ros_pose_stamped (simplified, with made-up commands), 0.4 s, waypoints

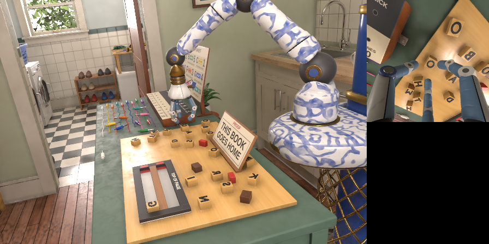R 454 -279 69, 0 -5 -100, -13 99 -5, 46, tips 0 -31 147, 27 16 147, -26 15 146. Base. Camera 645 862 480, -16 -92 -35, -97 21 -11
pose: {position: {x: 0.4538, y: -0.2792, z: 0.0691}, orientation: {x: 0.065, y: -0.998, z: 0.026, w: 0.003}}
gripper: {position: 0.0458}
thumb: {thumb_x: 0.0000, thumb_y: -0.0310, thumb_z: 0.1468}
index: {index_x: 0.0270, index_y: 0.0157, index_z: 0.1465}
middle: {middle_x: -0.0265, middle_y: 0.0151, middle_z: 0.1464}
base: {forward: 0.0000, left: 0.0000, turn_left: 0.000}

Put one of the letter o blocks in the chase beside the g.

pose: {position: {x: 0.4522, y: -0.2847, z: 0.0673}, orientation: {x: 0.065, y: -0.998, z: 0.027, w: 0.003}}
gripper: {position: 0.0459}
index: {index_x: 0.0271, index_y: 0.0157, index_z: 0.1465}
middle: {middle_x: -0.0265, middle_y: 0.0153, middle_z: 0.1464}
base: {forward: -0.0001, left: -0.0001, turn_left: 0.000}
